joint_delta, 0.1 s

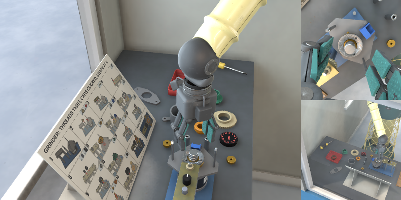R joints 125 1 30 85 -33 -49 105, 820 17 183, 0 0 -100, -91 -42 0, 68. Torso joints 731. Base. Camera 844 585 760, 11 -77 -63, -99 -10 -5

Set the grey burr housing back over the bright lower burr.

R508524498507491492468520 T499 B500500500
